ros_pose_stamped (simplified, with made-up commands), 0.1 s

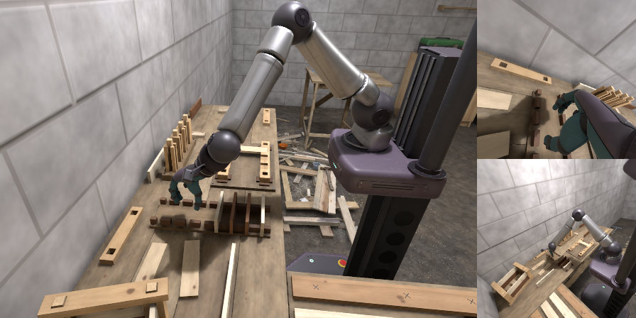R 578 207 80, 1 0 -100, 90 -44 1, 52, tips 15 13 124, 23 80 126, 6 80 125, -10 40 66, -21 39 59. Base. Camera 393 834 606, 6 -86 -51, -100 -9 3
pose: {position: {x: 0.5782, y: 0.2072, z: 0.0799}, orientation: {x: 0.850, y: 0.527, z: 0.002, w: 0.004}}
gripper: {position: 0.0520}
thumb: {thumb_x: 0.0150, thumb_y: 0.0134, thumb_z: 0.1244}
index: {index_x: 0.0235, index_y: 0.0803, index_z: 0.1257}
middle: {middle_x: 0.0065, middle_y: 0.0805, middle_z: 0.1250}
ring: {ring_x: -0.0097, ring_y: 0.0400, ring_z: 0.0657}
little: {little_x: -0.0212, little_y: 0.0389, little_z: 0.0593}
base: {forward: 0.0000, left: 0.0000, turn_left: 0.000}

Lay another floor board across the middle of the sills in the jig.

pose: {position: {x: 0.6051, y: 0.2851, z: 0.0789}, orientation: {x: 0.790, y: 0.613, z: 0.005, w: 0.006}}
gripper: {position: 0.0521}
thumb: {thumb_x: 0.0150, thumb_y: 0.0128, thumb_z: 0.1244}
index: {index_x: 0.0234, index_y: 0.0805, index_z: 0.1257}
middle: {middle_x: 0.0064, middle_y: 0.0806, middle_z: 0.1250}
ring: {ring_x: -0.0097, ring_y: 0.0400, ring_z: 0.0653}
little: {little_x: -0.0206, little_y: 0.0392, little_z: 0.0589}
base: {forward: 0.0000, left: -0.0001, turn_left: 0.000}
